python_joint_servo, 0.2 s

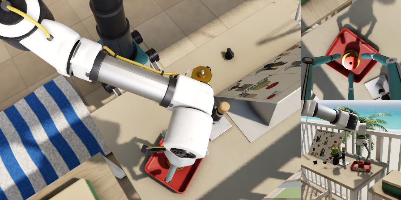R joints 68 20 -85 55 74 -76 -81, 704 -187 63, 0 0 -100, -45 89 0, 65, tips 0 -39 199, 34 20 199, -34 20 199. Torso joints 499. Camera 761 -292 796, -32 19 -93, 60 80 -4
arm.servo_j([1.186, 0.357, -1.483, 0.968, 1.292, -1.329, -1.411])
arm.gripper.move(0.065)
arm.move_thumb(0.000, -0.039, 0.199)
arm.move_index(0.034, 0.020, 0.199)
arm.move_middle(-0.034, 0.020, 0.199)
torso.move(0.499)

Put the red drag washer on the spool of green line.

arm.servo_j([1.186, 0.357, -1.483, 0.967, 1.292, -1.328, -1.411])
arm.gripper.move(0.062)
arm.move_thumb(0.000, -0.036, 0.199)
arm.move_index(0.032, 0.019, 0.199)
arm.move_middle(-0.032, 0.019, 0.199)
